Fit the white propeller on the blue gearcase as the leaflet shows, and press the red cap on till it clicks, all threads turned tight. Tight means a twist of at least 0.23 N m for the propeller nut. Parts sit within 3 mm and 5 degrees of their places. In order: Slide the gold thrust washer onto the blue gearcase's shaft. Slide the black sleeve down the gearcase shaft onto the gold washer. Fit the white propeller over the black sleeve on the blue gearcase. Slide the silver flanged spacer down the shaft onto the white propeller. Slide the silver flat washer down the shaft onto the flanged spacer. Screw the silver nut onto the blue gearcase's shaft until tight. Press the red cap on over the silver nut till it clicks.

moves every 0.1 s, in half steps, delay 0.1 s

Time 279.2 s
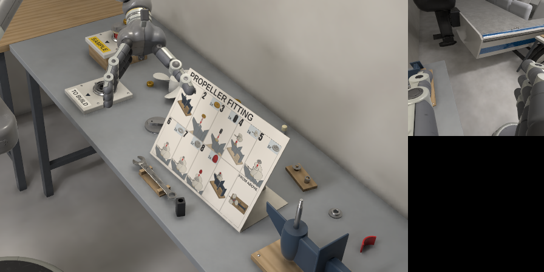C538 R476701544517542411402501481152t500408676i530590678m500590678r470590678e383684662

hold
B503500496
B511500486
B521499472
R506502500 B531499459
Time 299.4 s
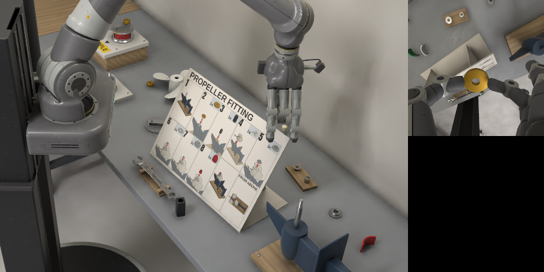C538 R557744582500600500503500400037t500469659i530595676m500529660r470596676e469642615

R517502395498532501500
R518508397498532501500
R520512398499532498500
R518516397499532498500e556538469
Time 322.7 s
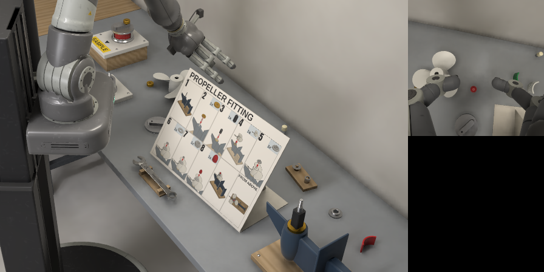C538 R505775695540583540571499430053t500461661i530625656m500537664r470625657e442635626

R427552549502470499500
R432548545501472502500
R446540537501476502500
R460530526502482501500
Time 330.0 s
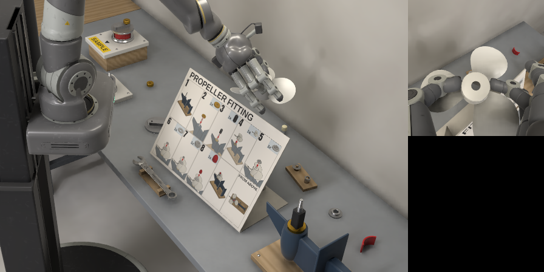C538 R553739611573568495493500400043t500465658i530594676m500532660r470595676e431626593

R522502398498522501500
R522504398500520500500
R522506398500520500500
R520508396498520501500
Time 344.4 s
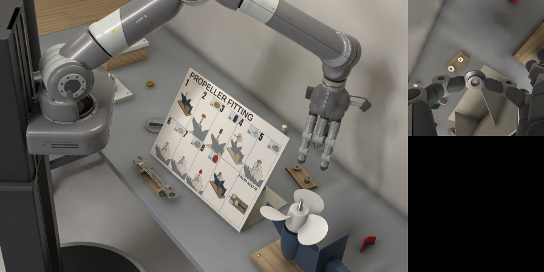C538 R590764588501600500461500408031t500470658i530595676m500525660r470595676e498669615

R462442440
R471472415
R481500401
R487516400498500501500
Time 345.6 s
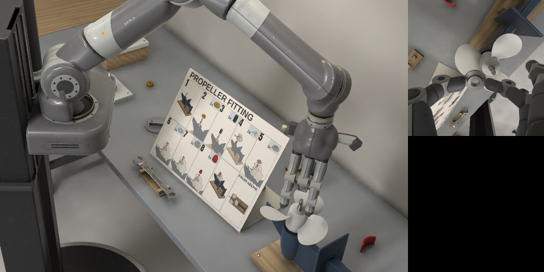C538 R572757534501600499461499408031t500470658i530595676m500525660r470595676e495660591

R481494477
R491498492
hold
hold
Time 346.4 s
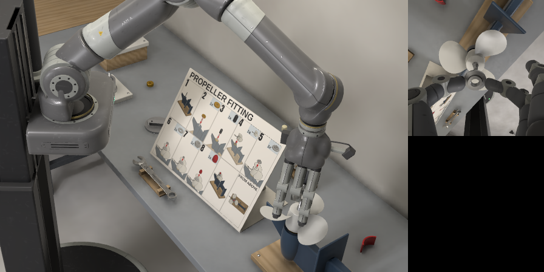C538 R568758527501600498462499407031t500470658i530595676m500525660r470595676e494658588

R507534496
R503530497
R502528499
R501526502
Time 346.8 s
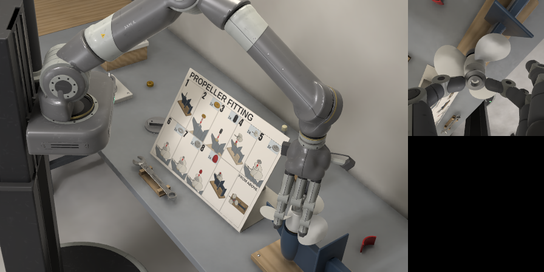C538 R569765526502600499462500407031t500470658i530595676m500525660r470595676e497662587

R498526501
R498526501
R500524500
R500514500
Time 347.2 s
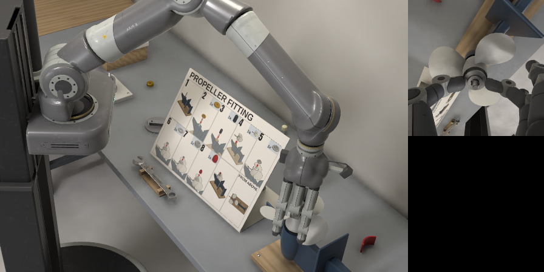C538 R569771527502600499462499407031t500470658i530595676m500525660r470595676e498664587

R500504500
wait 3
Rt500506498m500492497
Rt500502499m500497499
Rt500499500m500501500
Rt500497500m500502500
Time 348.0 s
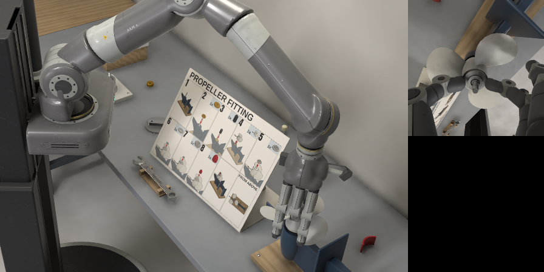C538 R569773526502600499462499407032t500470658i530595676m500525660r470595676e499664587

Rt500496500m500504500
Ri500510495m500505500r500510495
Rt500498500i500517491r500517491
Ri500518489r500517490
Ri500514491r500514490
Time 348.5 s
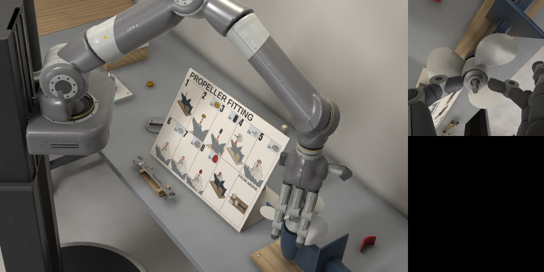C538 R569773526502600499462499407040t500467658i530608670m500530661r470608670e499664587

Ri500510492r500511492
Rt500501500i500510492r500511491
Rt500501500i500507494
hold
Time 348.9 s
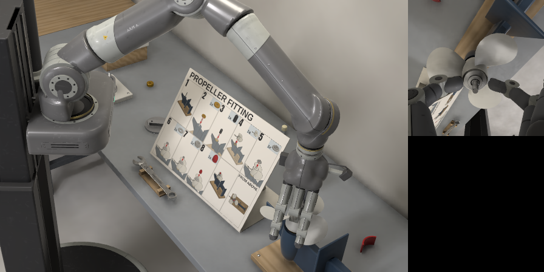C538 R569773526502600499462499407040t500467658i530622660m500530661r470622660e499664587

Ri500501499
Ri500503497r500501499
R500498500
R500486500
R500468500
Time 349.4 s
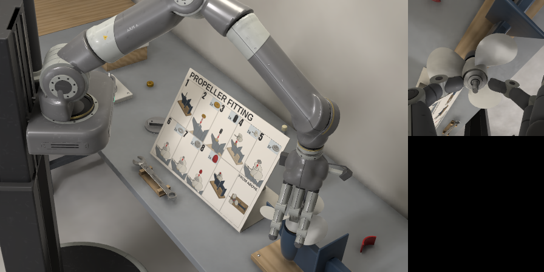C538 R569772527502600499462499407040t500467658i530622659m500530661r470624657e499664587

R500448500
R501434504500498500500t500505500i500503497m500495500
R514436525499490498500
R528450552499478496500t500505500m500495500e486484525
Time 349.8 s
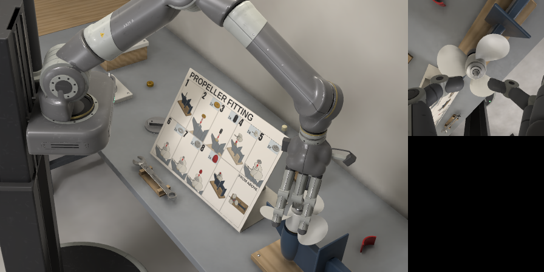C538 R570760527503600498463500407036t500469658i530622660m500528661r470625657e495660587

R540472572499470496500t500501499i500502498m500497498r500499501
R545494583501466496500t500506497i500499500m500489495r500494505
R545506583500464494500t500499499i500503497m500497499r500500501
R545510583500464492500t500504498i500502498m500492497r500497503
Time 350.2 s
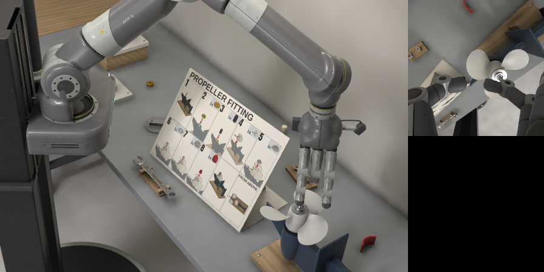C538 R579755544507600499486500401023t500474657i530619662m500520658r470622659e493658593

R542514586500464492500t500499502i500505496m500505503r500503497
R540518586500464494500i500505496
R537524585502464493500t500499501
R534532586502464493500i500504496r500503497
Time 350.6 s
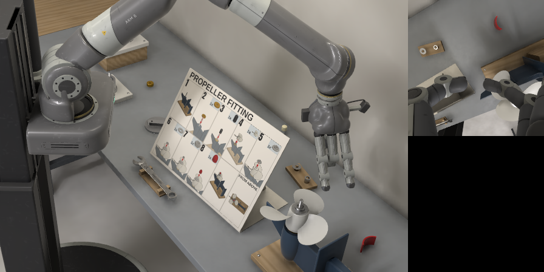C538 R588759563512599501515500401026t500474658i530622660m500523660r470620661e493658598

R530538587502464493500i500502498m500501500r500503497
R527540586504464493500r500503497
R518544582504466493500
R506548577504466493500r500506494
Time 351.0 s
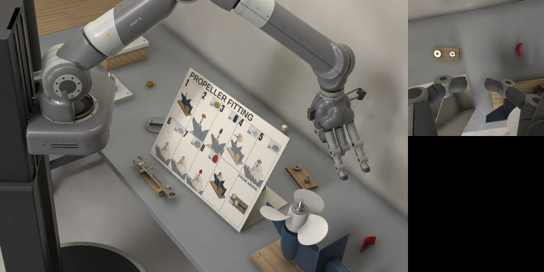C538 R595767582515599507542500409028t500473657i530624657m500524660r470618663e495662601

R495552576505464494500
R483554570505464494500
R471558565505464494500
R459560560505466494500
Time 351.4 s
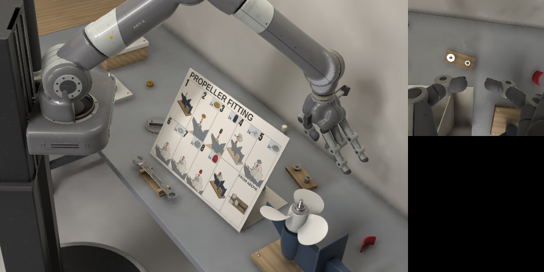C538 R593779599516598514565500424028t500473657i530624657m500524660r470619662e497663603

R454558555505468494500
R453554547505470496500
R462542534503478497500
R473530522503486497500
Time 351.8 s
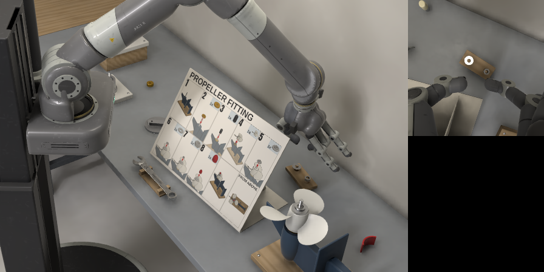C538 R583792610515597521582500442028t500473657i530624657m500524660r470619662e496662602

R485514513502492499500
hold
R501500498
hold
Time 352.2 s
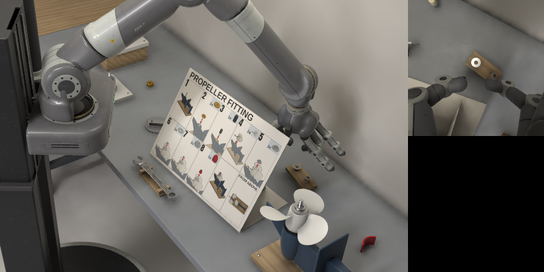C538 R580795613515596523584499446028t500473657i530624657m500524660r470619662e496662601

hold
hold
R503512503495500504500
R507528508490500507500
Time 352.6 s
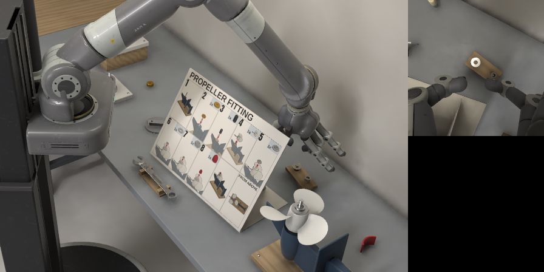C538 R581795613515596522584500446028t500473657i530624657m500524660r470619662e496662600

R511546517484500511500
R514556519479500513500
R514558519477500513500
R512554519481500512500
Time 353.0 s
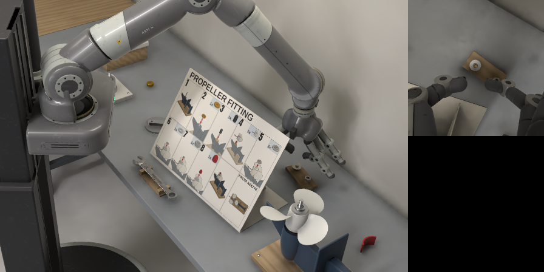C538 R583806616506599510584500446028t500473657i530624657m500524660r470619662e501673610

R508546512486498508500
R504538505493498504500
R502532501496500501500
R501528502
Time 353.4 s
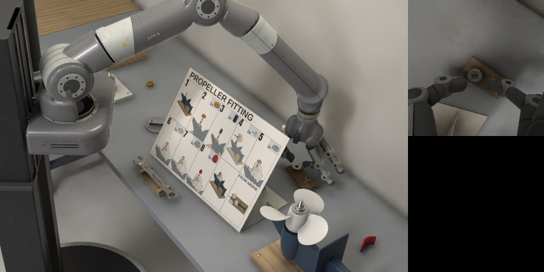C538 R584816618500600501585501447028t500473657i530624657m500524660r470619662e506686619

R499516502
R500504500
hold
R500500500
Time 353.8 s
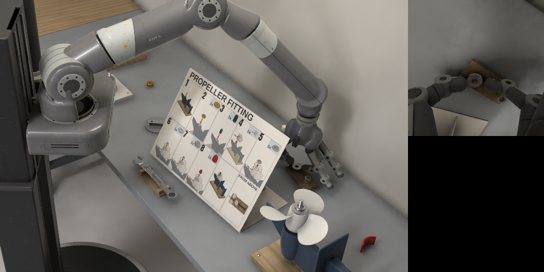C538 R584819618500600500585500447028t500473657i530624657m500524660r470619662e507688619

Rt500504500m500496500
Rt500505500m500495500
Rm500495500
Rt500503500m500495500
Rt500499500m500498500
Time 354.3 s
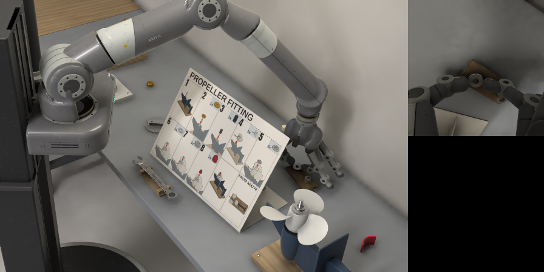C538 R584819618500600500585500447020t500477657i530624657m500520660r470619662e507688619

Rt500500499i500499501m500497498r500505496
Rt500501498i500493506m500495497r500501499
Rt500503499m500495498r500497503
Ri500492506r500494505
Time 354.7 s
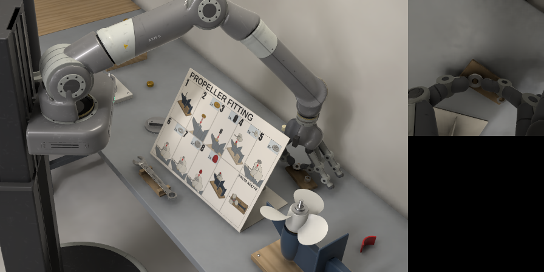C538 R584819618500600500585500447018t500477657i530623659m500518660r470620661e507688619

Ri500492506r500495504
Ri500492506r500496503
R500498500i500492505r500497502
R500492500i500492505r500497502
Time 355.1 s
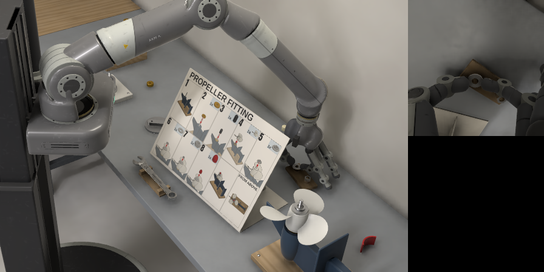C538 R584818618500600500585500447018t500477658i530613667m500518660r470614666e507688619

R500484500
R500478500i500494503r500497502
R499472498
R501458496500502500500i500496502r500497502e487476506
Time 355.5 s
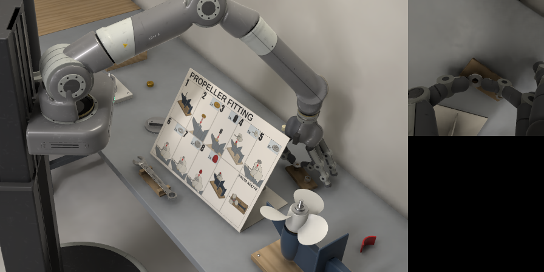C538 R584815618500600500585500447018t500477658i530604672m500518660r470611668e506686619

R502444491500504500500
R510430470500512500500
R516426447501522502500
R520424434501528502500
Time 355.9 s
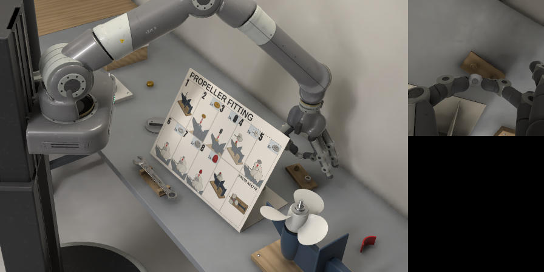C538 R585804615500600500582500443018t500477658i530601673m500518660r470608670e503680619

R519426430500530500500
R515426431500530500500
R512424428500530500500
R508426427499530502500
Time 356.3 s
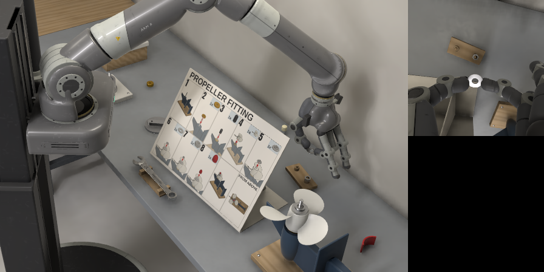C538 R589787600500600501567500426018t500477658i530601673m500518660r470608670e501673612

R501426427499530502500
R494428429500530500500
R489428426500530500500
R482432424500530500500
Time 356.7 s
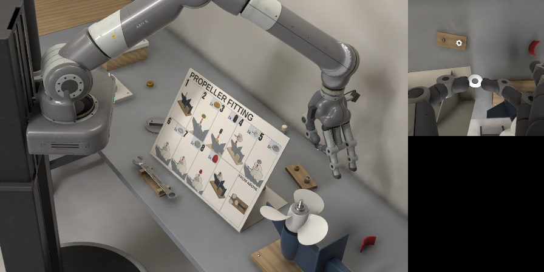C538 R590770584500600500548500412018t500477658i530601673m500518660r470608670e499667606

R479436423500532500500
R474444418501532502500
R468458413501532502500
R467476408499534502500
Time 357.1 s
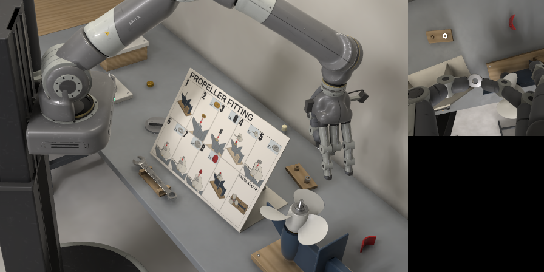C538 R585756566501600501525501403018t500477658i530601673m500518660r470608670e495661600

R464488406498532501500
R460504407500532500500
R459518410500530500500
R463524415498526501500e508508477
